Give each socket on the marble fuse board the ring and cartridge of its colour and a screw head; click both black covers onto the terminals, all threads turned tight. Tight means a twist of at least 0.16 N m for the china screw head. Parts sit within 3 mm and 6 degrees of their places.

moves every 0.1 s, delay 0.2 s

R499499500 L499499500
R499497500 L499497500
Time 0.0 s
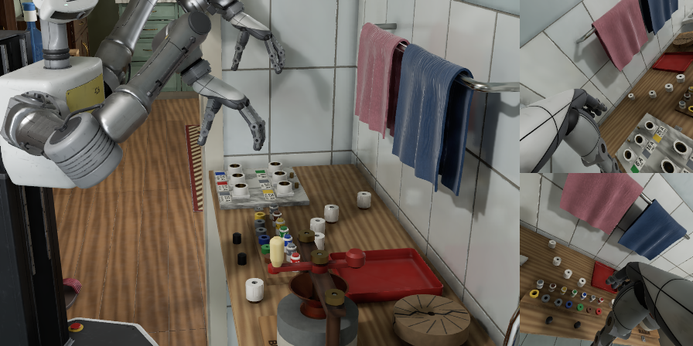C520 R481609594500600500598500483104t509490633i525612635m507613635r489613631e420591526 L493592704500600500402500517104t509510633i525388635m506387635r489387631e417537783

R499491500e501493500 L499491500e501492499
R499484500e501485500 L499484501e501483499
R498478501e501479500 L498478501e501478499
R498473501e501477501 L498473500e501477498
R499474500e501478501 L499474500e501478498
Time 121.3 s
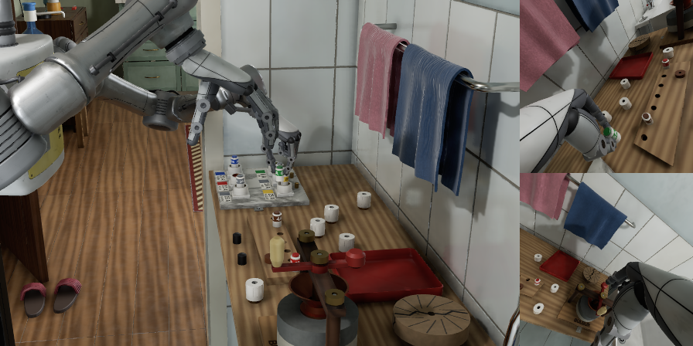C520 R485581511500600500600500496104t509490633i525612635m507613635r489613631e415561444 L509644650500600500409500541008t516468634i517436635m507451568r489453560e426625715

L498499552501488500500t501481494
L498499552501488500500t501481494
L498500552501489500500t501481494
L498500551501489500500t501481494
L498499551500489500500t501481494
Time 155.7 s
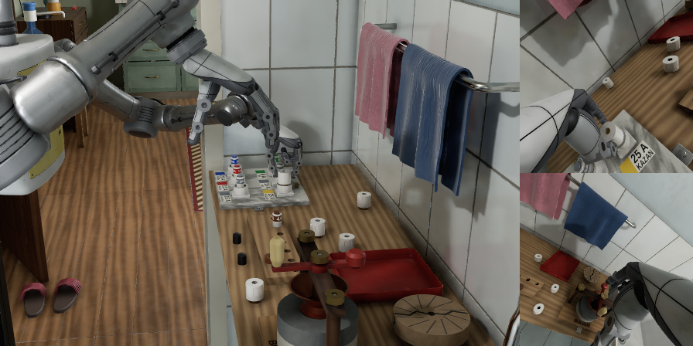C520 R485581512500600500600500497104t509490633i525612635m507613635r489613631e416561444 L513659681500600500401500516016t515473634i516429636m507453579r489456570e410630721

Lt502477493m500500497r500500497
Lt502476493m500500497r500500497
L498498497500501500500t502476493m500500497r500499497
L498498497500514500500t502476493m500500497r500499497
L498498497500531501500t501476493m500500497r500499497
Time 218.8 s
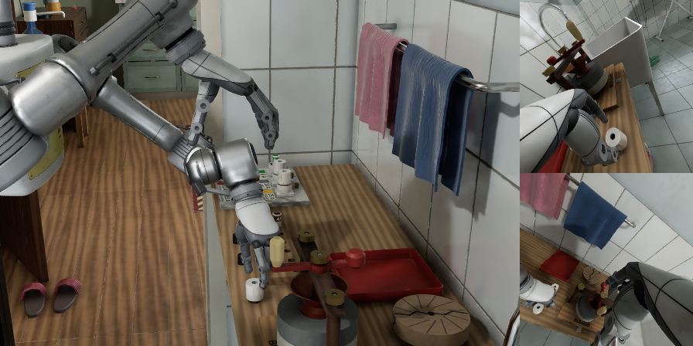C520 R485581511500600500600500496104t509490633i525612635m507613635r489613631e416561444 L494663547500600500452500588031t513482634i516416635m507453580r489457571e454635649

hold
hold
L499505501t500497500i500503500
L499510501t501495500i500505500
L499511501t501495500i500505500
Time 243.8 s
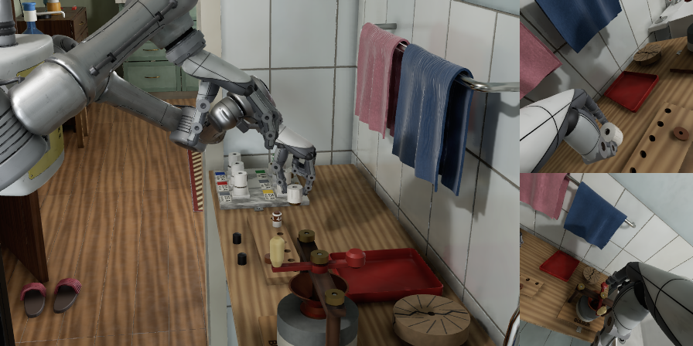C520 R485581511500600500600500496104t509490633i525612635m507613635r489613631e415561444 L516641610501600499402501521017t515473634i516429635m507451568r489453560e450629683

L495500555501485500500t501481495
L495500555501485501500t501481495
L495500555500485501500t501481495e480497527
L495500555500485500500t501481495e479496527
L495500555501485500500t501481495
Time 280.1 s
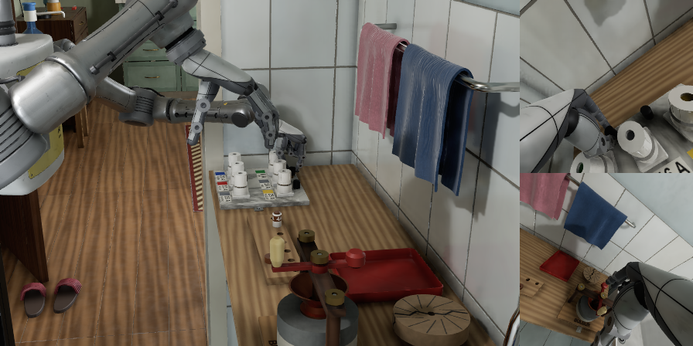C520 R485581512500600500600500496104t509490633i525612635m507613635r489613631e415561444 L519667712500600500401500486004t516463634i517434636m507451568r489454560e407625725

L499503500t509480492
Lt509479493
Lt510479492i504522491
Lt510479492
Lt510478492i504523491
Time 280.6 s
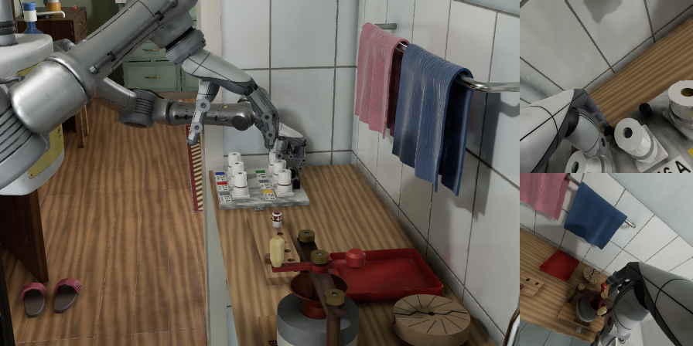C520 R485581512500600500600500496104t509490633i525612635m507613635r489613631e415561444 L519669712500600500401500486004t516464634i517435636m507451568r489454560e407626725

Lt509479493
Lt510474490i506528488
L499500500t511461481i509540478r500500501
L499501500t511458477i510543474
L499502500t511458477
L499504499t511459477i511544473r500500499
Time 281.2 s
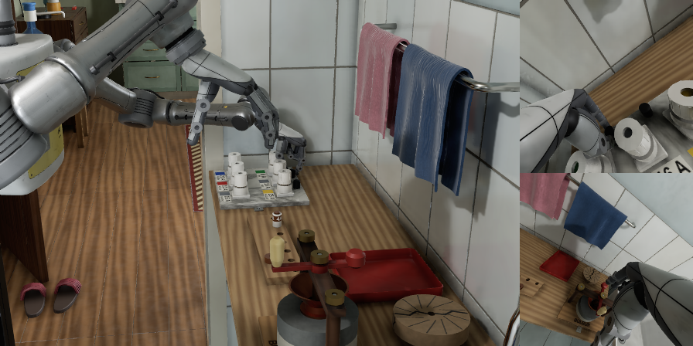C520 R485581512500600500600500496104t509490633i525612635m507613635r489613631e416561444 L519669712500600500401500486004t516463633i517435636m507451568r489454560e407626725

L499506499t511459478
L499507500t511460478
L500509500t511460478
L500510499t511460478
Lt506458477i510544473
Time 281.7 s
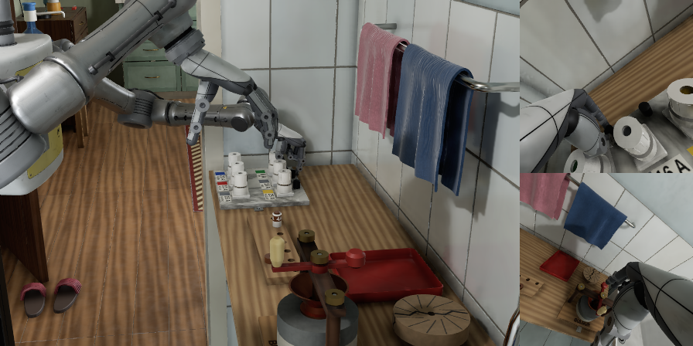C520 R485581511500600500600500496104t509490633i525612635m507613635r489613631e416561444 L519669712501600500401501486003t517462633i517435635m507451568r489454560e406627725

Lt506458477i510544474
Lt506458477
Lt506458477
Lt504467485i507535483
L499504500t501488496i502513496
L499500499t500500499i500499500
L499499499t500500499
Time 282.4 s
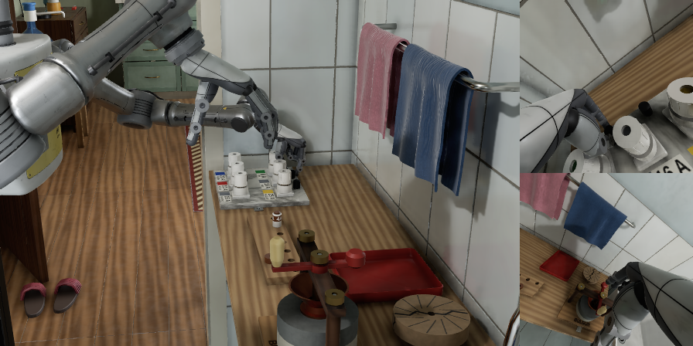C520 R485581511500600500600500496104t509490633i525612635m507613635r489613631e416561444 L519670712501600501401501486003t516463633i517436635m507451568r489454560e407627724

Lt500499500i500499500
Lt500499500i500499500
Lt500501500i500498500
Lt499506500i499493500m500501503r500501503
Lt499508500i500491499m500501504r500501506
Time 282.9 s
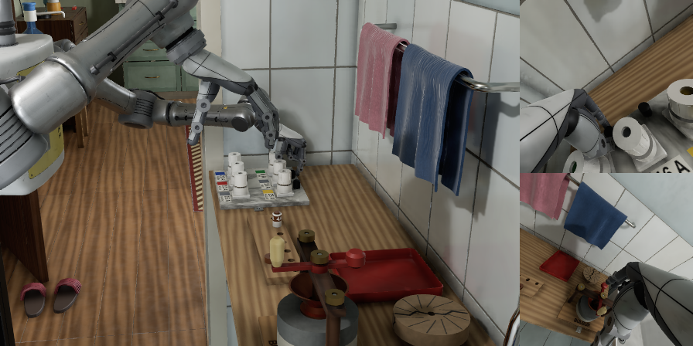C520 R485581512500600500600500496104t509490633i525612635m507613635r489613631e416561444 L519669712500600500401500486008t516466634i517433635m507451568r489454560e406626725

Lt500502501i500498500m500501508r500501506
L499491500t500502500i500498500m500500505r500501506
L499480500t499504500i499496500m500500506r500501505
L498467499t499508500i500492500m500501504r500501504
L497457498t498510500i500490500m500501503
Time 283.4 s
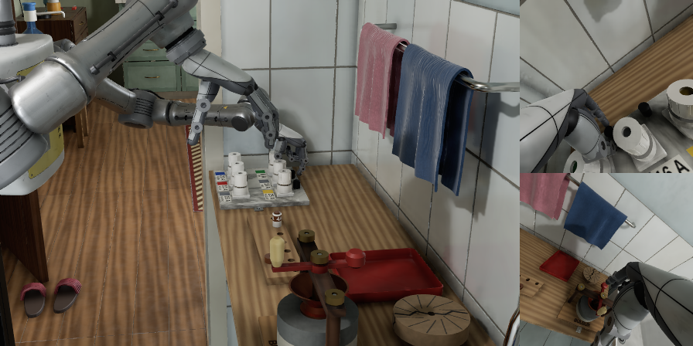C520 R485581512500600500600500496104t509490633i525612635m507613635r489613631e415561444 L519668712500600500401500486016t515472634i517426635m507453575r489455567e406626725

L495452497t498511500i500490500
L493450495m500500501
L490451493
L486453490
L483460488
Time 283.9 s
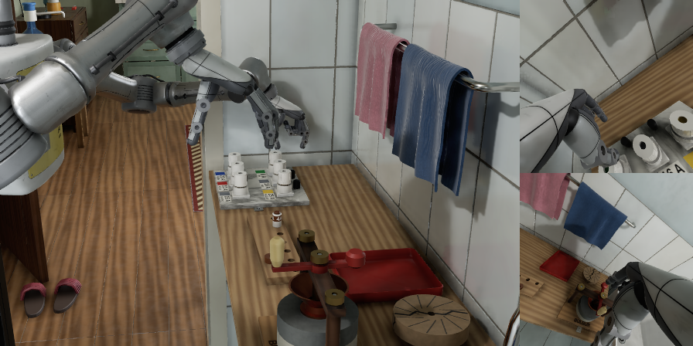C520 R485581512500600500600500496104t509490633i525612635m507613635r489613631e415561444 L517646710501600500401501486036t513485634i516412635m507453580r489456571e408616730

L482468487
L484478489
L486486491
L491492494
L496497497
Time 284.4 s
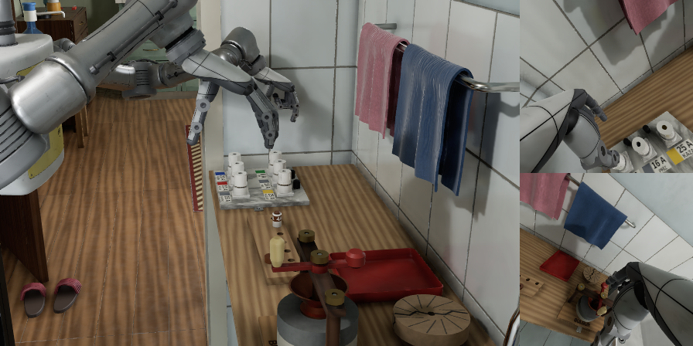C520 R485581512500600500600500496104t509490633i525612635m507613635r489613631e416561444 L509627704501600501401501486038t512487634i516412635m507453580r489456571e406607734

hold
hold
hold
hold
hold
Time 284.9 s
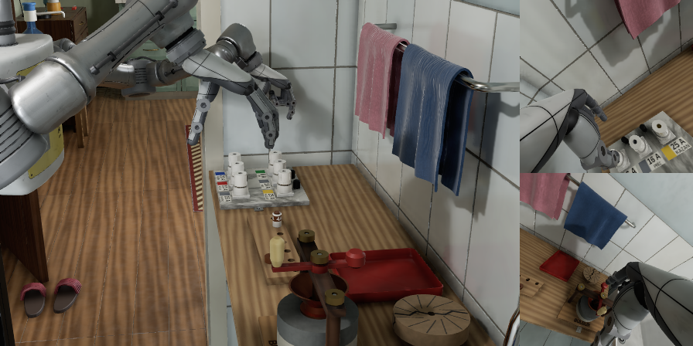C520 R485581512500600500600500496104t509490633i525612635m507613635r489613631e416561444 L507625703500600500401500486038t512487634i516412635m507453580r489456571e406606734

hold
hold
hold
hold
hold
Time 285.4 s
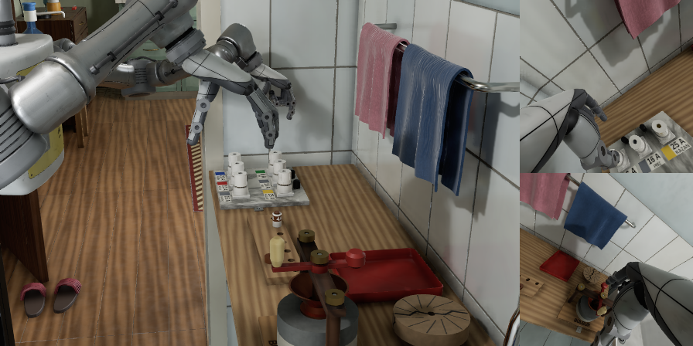C520 R485581512500600500600500496104t509490633i525612635m507613635r489613631e416561444 L507625703500600500401500486038t512487634i516412635m507453580r489456571e406606734

hold
hold
hold
hold
hold
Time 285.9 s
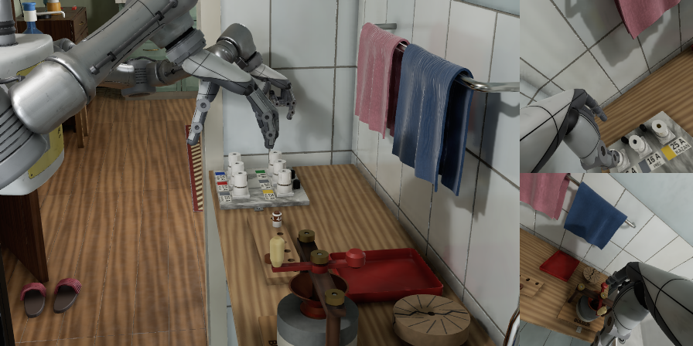C520 R485581512500600500600500496104t509490633i525612635m507613635r489613631e416561444 L507625703500600500401500486038t512487634i516412635m507453580r489456571e406606734

done
